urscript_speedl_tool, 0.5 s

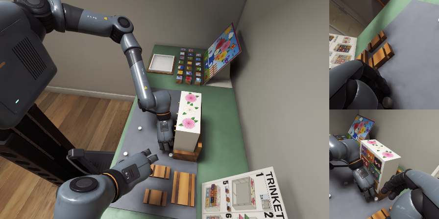R -85 479 183, -18 91 38, 90 -1 44, 74, tips 17 1 124, 28 92 125, 6 92 125, -13 40 66. L 15 686 358, 18 98 0, -2 0 100, 30, tips 17 -23 124, 26 -70 124, 6 -69 124, -13 -40 66. Base. Camera 719, 1 77 64, 100 -2 0

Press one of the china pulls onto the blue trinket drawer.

speedl(in_tool([0.000, 0.000, 0.000, 0.00, 0.00, 0.00]), a=5) # right
rq_move(58) # right
set_thumb([0.000, 0.000, 0.000]) # right
set_index([0.000, 0.000, 0.000]) # right
set_middle([0.000, 0.000, 0.000]) # right
set_ring([0.000, 0.000, 0.000]) # right
speedl(in_tool([0.000, 0.000, 0.000, 0.00, 0.00, 0.00]), a=5) # left
rq_move(209) # left
set_thumb([0.000, -0.014, -0.002]) # left
set_index([0.000, 0.012, 0.000]) # left
set_middle([0.000, 0.014, 0.000]) # left
set_ring([0.000, 0.000, 0.000]) # left
set_base([0.000, 0.000, 0.000])
